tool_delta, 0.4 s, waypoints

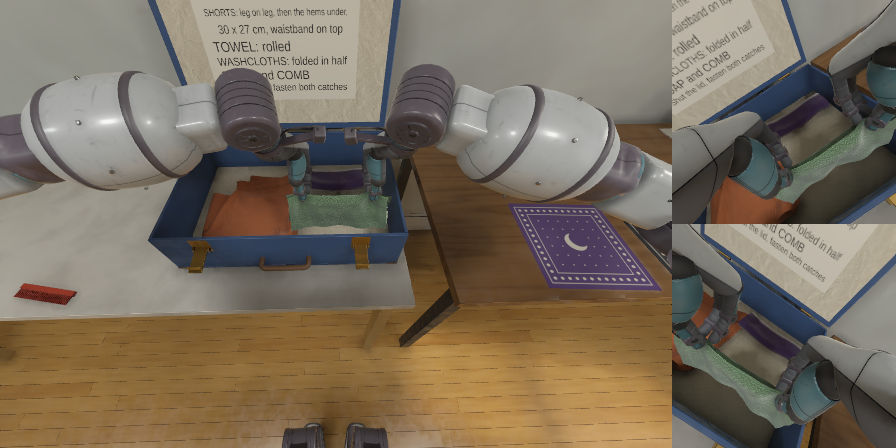R 89 431 404, -1 98 -21, -8 21 97, 1, tips 23 49 152, 30 71 154, 6 71 153. L -81 431 403, 7 98 -20, -5 -20 -98, 2, tips 23 -50 152, 31 -72 154, 6 -72 154. Base. Head 0 54. Camera 625, 0 81 58, 100 0 0

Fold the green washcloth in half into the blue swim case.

R500506539501500500499t501519493i499487495m500494497 L497493539499500500498t501482493i499514495m500505498 B500500500 E499500
